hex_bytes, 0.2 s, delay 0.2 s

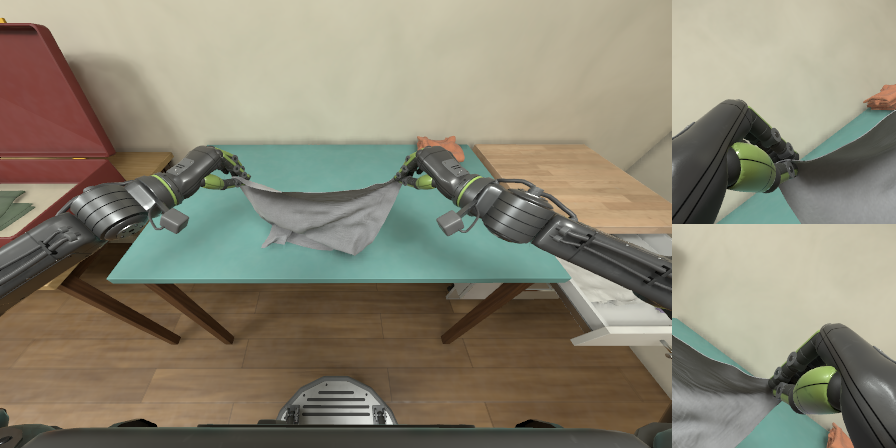R 143 296 404, -39 70 59, -27 -70 66, 0, tips 13 44 124, 22 48 125, 4 48 126, -12 47 122, -28 49 109. L -207 299 407, 40 71 58, -29 70 -66, 0, tips 14 -39 125, 22 -51 126, 5 -51 126, -13 -47 121, -27 -49 110. Base. Head 0 48. Camera 1365, 0 74 67, 100 0 0

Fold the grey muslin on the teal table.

7FF7FB7F9800800800FFF8008008008008008008008008008008008008008008008148047F2800800800FFD800800800800800800800800800800800800800800800800800800800800
